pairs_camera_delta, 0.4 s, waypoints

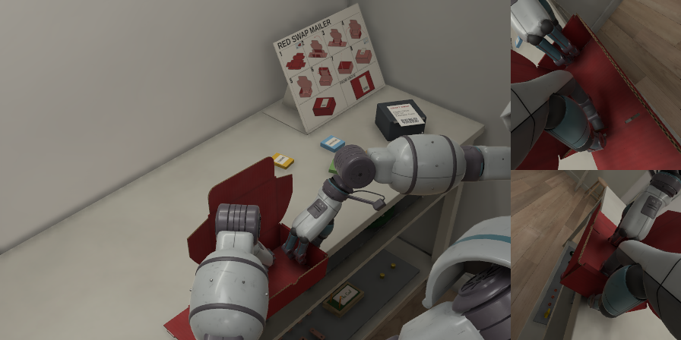R 122 203 1603, -11 71 70, -80 35 -49, 6, tips 22 49 152, 30 74 155, 6 77 157. L -43 271 1510, -43 75 50, -63 15 -76, 68, tips 19 -33 155, 29 -52 145, 3 -190 124. Base. Camera 1154, 0 -80 -60

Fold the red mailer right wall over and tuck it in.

R: position x=-2 y=+1 z=+1 rotation rx=-0.2 ry=+0.1 rz=+0.2 grip=+3 thumb thumb_x=+0 thumb_y=-1 thumb_z=-1 index index_x=+0 index_y=+2 index_z=+0 middle middle_x=+0 middle_y=+2 middle_z=+0 | L: position x=-3 y=+13 z=+6 rotation rx=-5.5 ry=-2.0 rz=+2.6 grip=-15 thumb thumb_x=+0 thumb_y=-13 thumb_z=-2 index index_x=+0 index_y=+10 index_z=-6 middle middle_x=+7 middle_y=+11 middle_z=+12 | base forward=+0 left=+0 turn_left=+0.0
